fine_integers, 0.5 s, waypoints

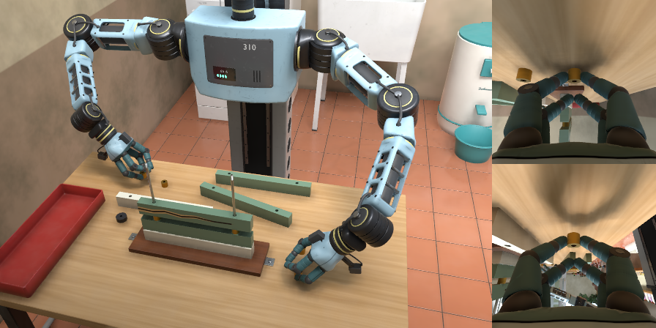R 311 -243 50, 0 67 -74, -100 0 0, 14, tips 18 -15 131, 19 15 131, -19 7 128, -19 -7 128. L 547 245 30, 1 -67 -74, 100 0 1, 14, tips 19 15 131, 19 -15 131, -19 -7 128, -19 8 128. Base. Camera 1229 345 839, -77 -23 -60, -26 96 -4
31054,-24331,5048,-17905,17950,6963,1408,1848,-1540,13076,1857,1488,13070,-1857,657,12825,-1857,-708,12811,54704,24461,3032,17943,17773,-6815,1381,1893,1520,13058,1857,-1481,13072,-1857,-744,12784,-1857,796,12810,0,0,0

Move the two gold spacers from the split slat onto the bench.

30779,-24584,2556,-17957,18055,6939,0,1853,-859,12825,1557,408,12703,-1857,399,12762,-1857,-450,12751,54763,24439,2604,17939,17816,-6761,0,1893,942,12872,1857,-520,12697,-1857,-753,12788,-1857,736,12788,-17,-1,0
